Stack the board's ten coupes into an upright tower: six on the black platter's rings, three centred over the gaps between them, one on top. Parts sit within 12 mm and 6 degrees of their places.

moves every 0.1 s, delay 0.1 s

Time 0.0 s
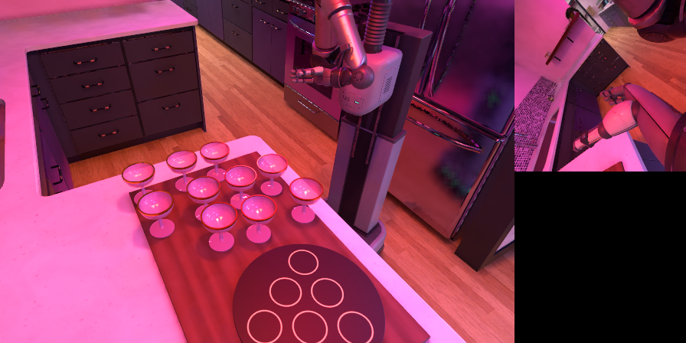C539 R530611513400498492492539592081t513490603i518589604m503590605r489590602e553558545

hold
Rt500499500i500502500
Rt500493497i500508496m500505498r500502499
Rt500486493i500515492m500511494r500508496
Rt499483489i500519487m500518488r500514492
Rt500485488i500515489m500513490r500515490
Rt499492492i500510491m500509493
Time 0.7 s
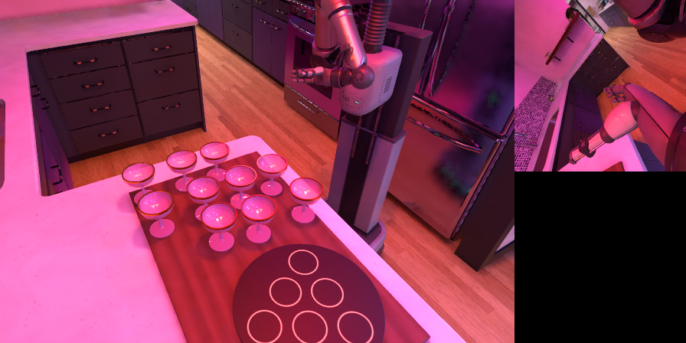C539 R530611513400498492492539592081t512473594i518605595m503605596r489602595e553558545

Rt501496496m500506495r500506495
Rt500498498r500506495
hold
R499501500498501498500
R495507502492507492500
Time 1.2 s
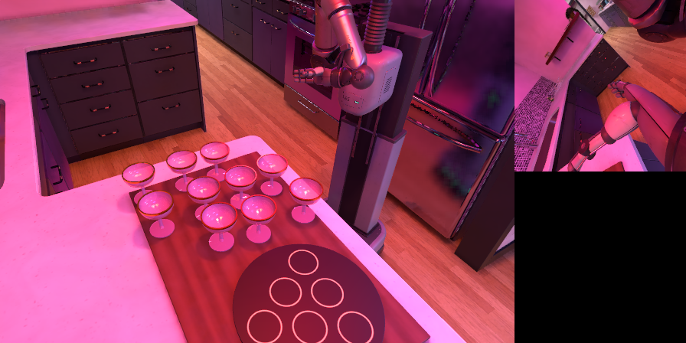C539 R530611513400499492492539592081t512469589i518610590m503611591r489611588e553558545

R489516505480517481500e483498514
R484527504465530469500e472498524
R484533497450543459500e463499534
R487531483438555453500e455503542
R487519466433563452500e452508546
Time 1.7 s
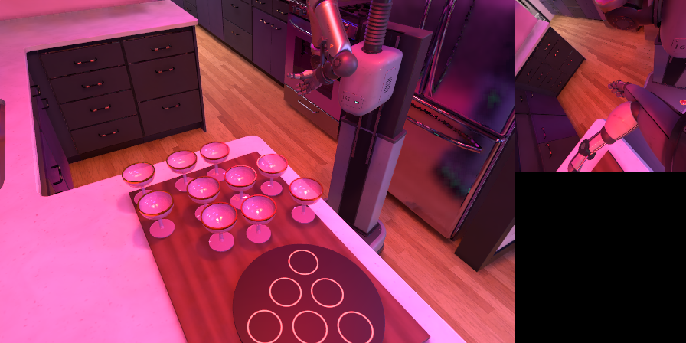C539 R525621514409536519539566564081t512469589i518610590m503611591r489611588e545558551

R481503454435565455500e454512546
R474489451443561461500e461514542
R472483459457549470500e470513533
R478485473473532481500e481510522
R488491486486516491500
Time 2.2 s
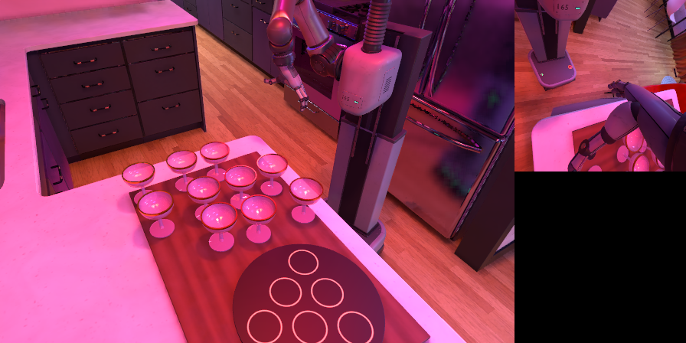C539 R518623497469594516581535453081t512469589i518610590m503611591r489611588e527563569

R496496494495506497500
R501498498
R501499500500500500500
hold
hold
R502500499499500500500
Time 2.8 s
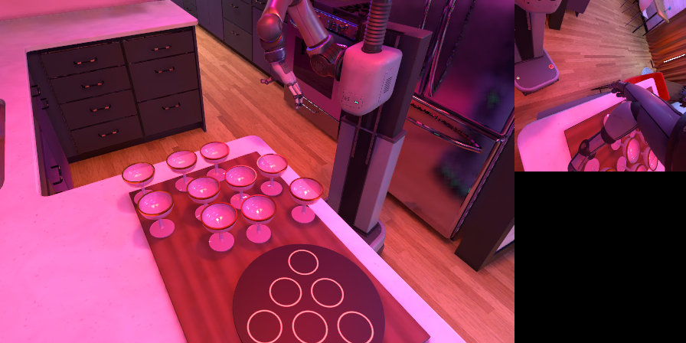C539 R516622496473595513579530447081t512469589i518610590m503611591r489611588e526564571

R505500495498502499500
R508500490495505497500
R512500483492510494500
R515499477489514490500e500500501
R518497470486519487500e501500501
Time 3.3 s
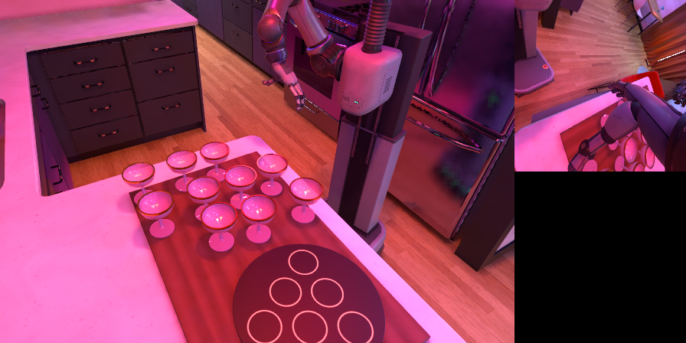C539 R518622493476597510577525442081t512469589i518610590m503611591r489611588e526564571

R520494465483524484500e500500501
R520491460481529481500e499500502
R518488457480534477500e498501503
R512484456479538473500e498501503
R505481457480543470500
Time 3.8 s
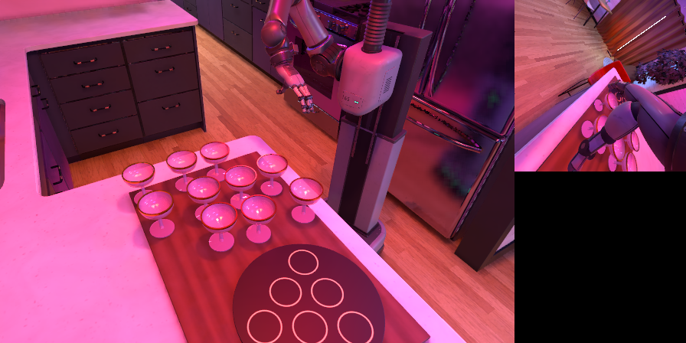C539 R526620479499600491555493417081t512469589i518610590m503611591r489611588e526564571

R496480460480547467500
R486481465482551465500
R475484472483554464500
R465489482485556464500
R456496493486558465500e498501503
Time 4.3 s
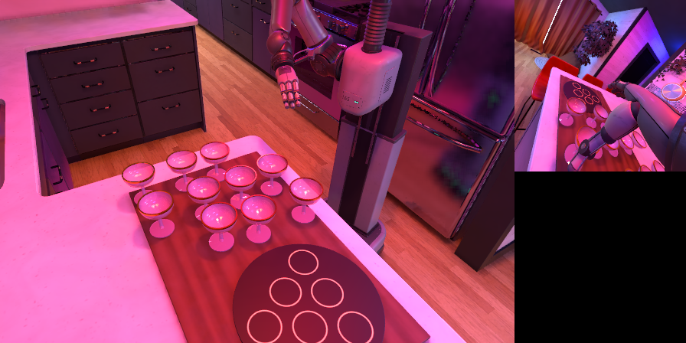C539 R523611461526584452473459413081t512469589i518610590m503611591r489611588e525564573

R451505506488559466500e497502504
R449513519490560469500e497503504
R450521531493559472500e498502503
R455526541495557475500e499501502
R461528549497554479500e499500502
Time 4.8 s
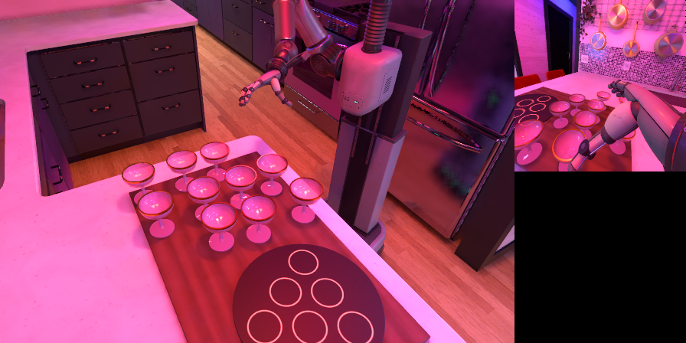C539 R505613463511566425410475465081t512469589i518610590m503611591r489611588e524565574

R469529555499551483500e499500501
R476527557502547487500e500500501
R483524556503542491500e500501501
R489519552504537494500e500501500
R494515546505531496500
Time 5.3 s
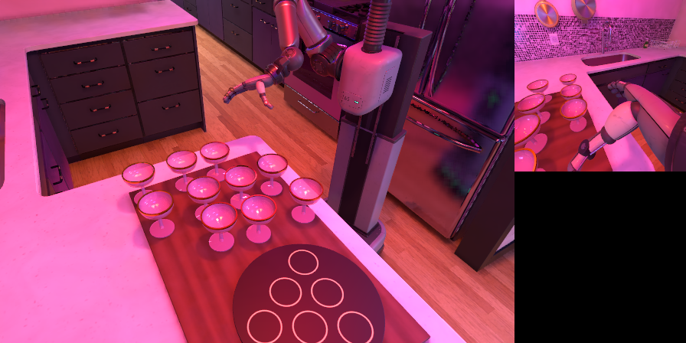C539 R491625485474566429406499533081t512469589i518610590m503611591r489611588e524565575

R498511538505524497500e500500500
R500508529504518498500e499500500
R501504518502511499500
R501502509
R501500503501502500500
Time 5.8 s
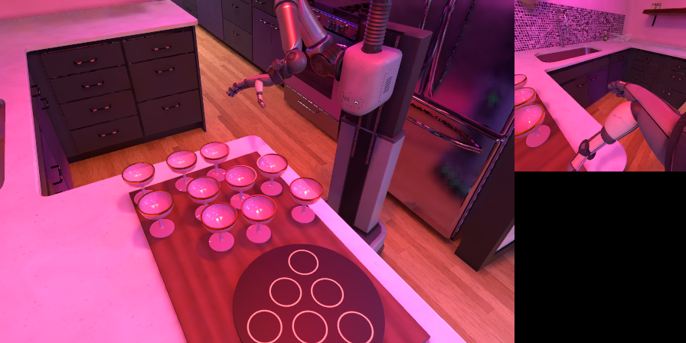C539 R489630501456570444422501563081t512469589i518610590m503611591r489611588e524565575

hold
hold
hold
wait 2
R502499498
hold
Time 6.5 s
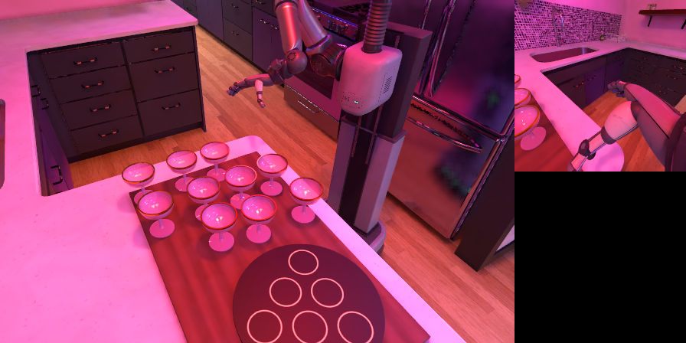C539 R489630502455571446423500564081t512469589i518610590m503611591r489611588e524565575

hold
hold
hold
B501502500
B504507498
B509515497
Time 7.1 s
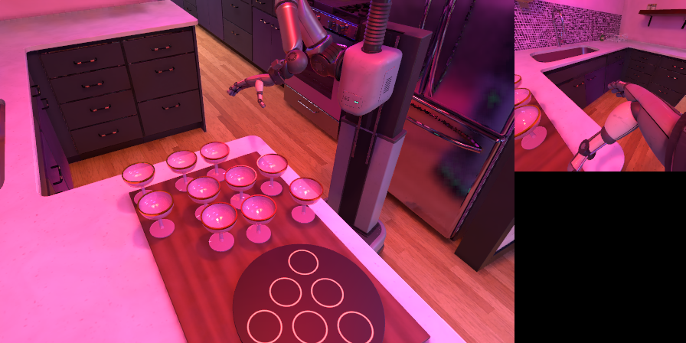C539 R489630501455571446423500564081t512469589i518610590m503611591r489611588e524565575

B514523495
B519531494
B523538492
B526544490
B529549489
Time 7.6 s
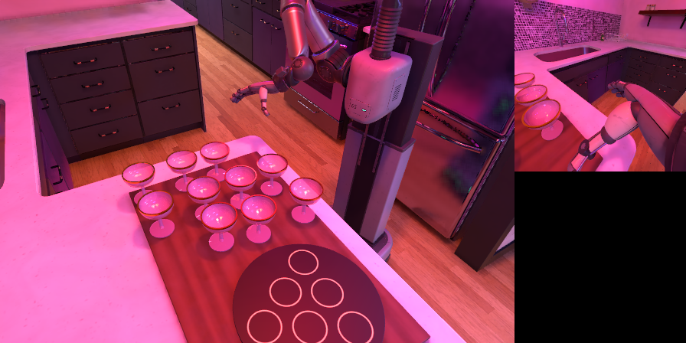C539 R492630486454571447425500566081t512469589i518610590m503611591r489611588e528565561

B532553488
B535557488
B537560487
B537561487
B537561487
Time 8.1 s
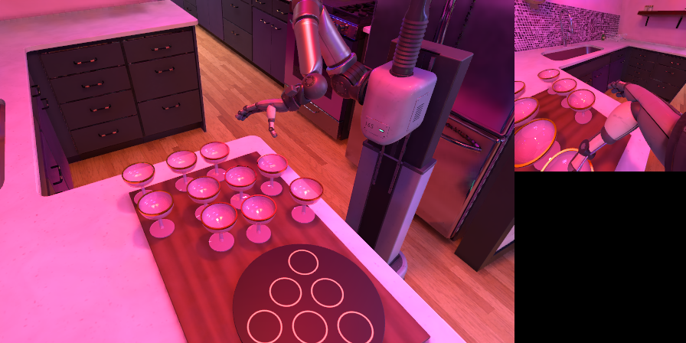C539 R497630458451571449428500569081t512469589i518610590m503611591r489611588e536565532

B536561487
B536559487
B534556488
B532552489
B528547490
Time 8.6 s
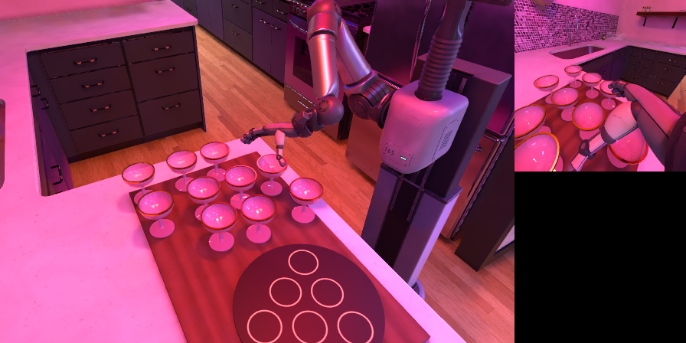C539 R502630425449571452431500573081t512469589i518610590m503611591r489611588e545565494

B525541491
B521535492
B517528494
B512520496
B507512497
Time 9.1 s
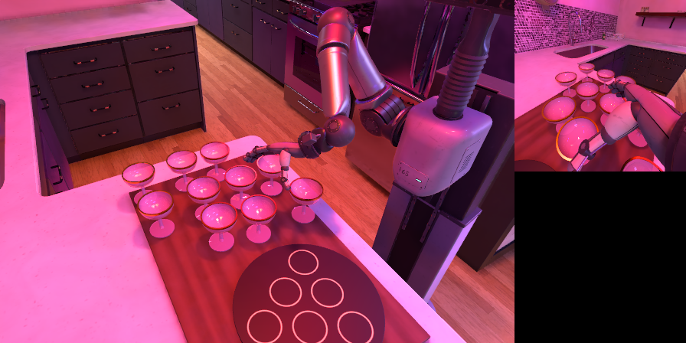C539 R503630408447571453433500574081t512469589i518610590m503611591r489611588e548565478

hold
hold
hold
hold
hold
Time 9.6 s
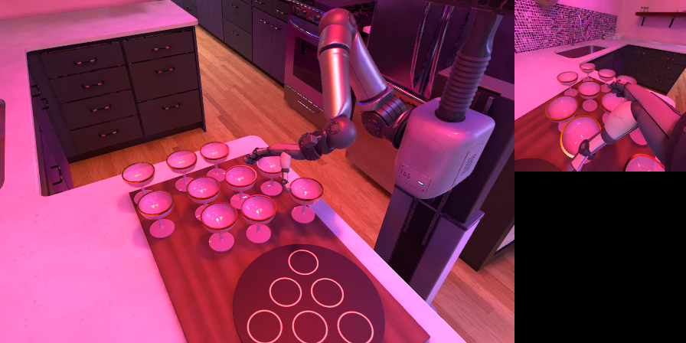C539 R503630408447571453434500575081t512469589i518610590m503611591r489611588e549565475

hold
hold
R501501499t500501501i500498502m500499501r500498501
R503506498t500507506i500489508m500491507r500490508e493505497
R505513496t500512509i500487509m500488509r500488509e486509494
R507519494i500493505m500489508r500490508e485510490
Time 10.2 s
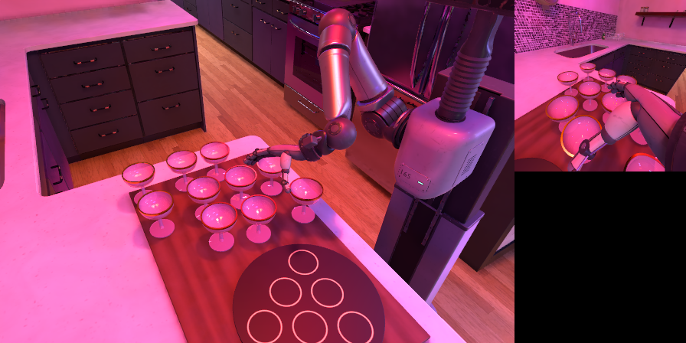C539 R503630407447571453434500575081t512470590i518608592m503609592r489609590e548565475

R507520494t500507505i500495503m500495504e488508487
R506515495t500500501m500500499
Rt500502500i500493503m500498500
Rt500497498i500499501m500499501r500499500
Rt500501500
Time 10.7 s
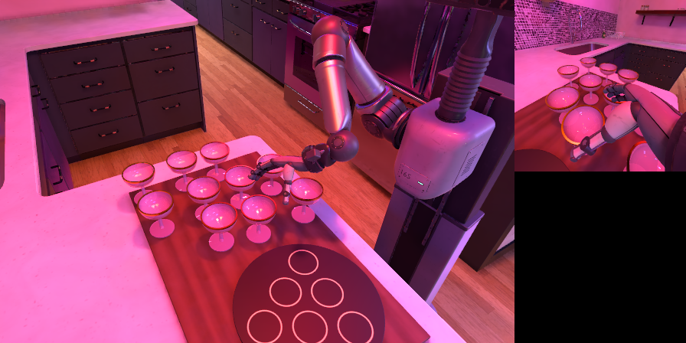C539 R505637405447571453434500575081t512480598i518597599m503599599r489599597e544568471

Rt500506502i500497501m500498501
Rt500500501i500501499m500499500
R497506496t501500500
R492519491t500498499i500503499m500501500
R487529487
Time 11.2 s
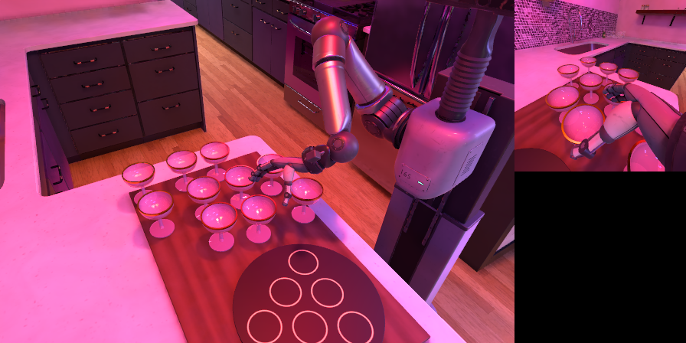C539 R505638405447571453434500575081t513481599i518597599m503597600r489598597e544568471

R487533486
R489529488
R493521492
R496513495t500504503i500495503m500495503r500496503
hold
